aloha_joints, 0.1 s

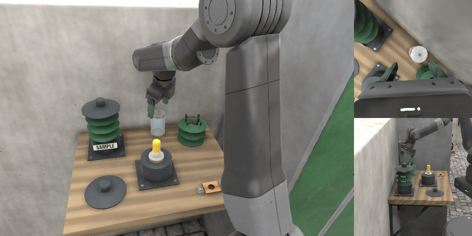R joints 7 31 82 -3 53 -26, 596 -140 148, 25 -7 -97, 33 -93 15, 84. Torso joints 348. Camera 19 290 596, 61 -56 -56, -64 -77 6
[0.121, 0.534, 1.424, -0.049, 0.927, -0.448, 0.76, 0.348]

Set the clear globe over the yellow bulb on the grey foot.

[0.128, 0.531, 1.434, -0.054, 0.878, -0.297, 0.76, 0.348]
